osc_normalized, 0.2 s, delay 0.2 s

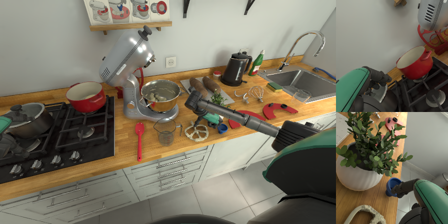R 438 -379 988, 9 -1 -100, -26 -97 -1, 96, tips 15 -11 123, 24 105 124, 6 106 125, -10 40 66, -21 39 60. L 478 305 1165, 43 -5 -90, -90 8 -43, 96, tips 15 12 123, 21 -106 124, 4 -106 125, -13 -107 122, -28 -104 102. Base. Head -21 43. Camera 77 -29 1514, 68 -25 -69, -35 -94 0

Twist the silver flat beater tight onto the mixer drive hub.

[0.069, 0.000, -0.098, -0.012, 0.038, -0.015, -1.00, 0.000, 0.000, 0.000, 0.000, 0.000, 0.000, 0.000, 0.000, 0.000, 0.000, 0.000, 0.000, 0.000, 0.000, 0.000, 0.000, 0.000, 0.000, 0.000, 0.000, 0.000, -1.00, 0.000, 0.000, 0.000, 0.000, 0.000, 0.000, 0.000, 0.000, 0.000, 0.000, 0.000, 0.000, 0.000, 0.000, 0.000, 0.000, 0.000, 0.000, 0.000, 0.000]
